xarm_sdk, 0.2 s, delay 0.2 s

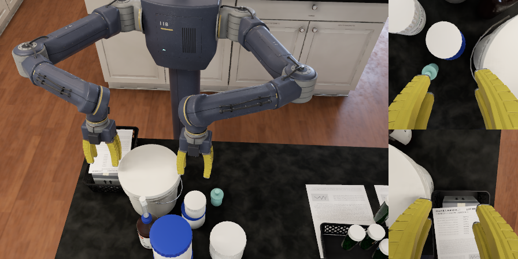R 665 -149 211, 17 0 -98, 0 -100 0, 61. L 665 146 211, 18 0 -98, 0 -100 0, 60. Camera 1308 242 1188, -64 -10 -77, -15 99 0
right.set_servo_cartesian([664.7, -148.7, 211.0, -180.0, -10.0, -0.2])
right.set_gripper_position(469)
left.set_servo_cartesian([664.7, 145.8, 211.3, 179.8, -10.1, -0.1])
left.set_gripper_position(467)

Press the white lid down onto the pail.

right.set_servo_cartesian([669.8, -124.7, 193.9, -180.0, -10.0, -0.2])
right.set_gripper_position(464)
left.set_servo_cartesian([670.1, 120.7, 194.2, 179.8, -10.0, -0.1])
left.set_gripper_position(462)
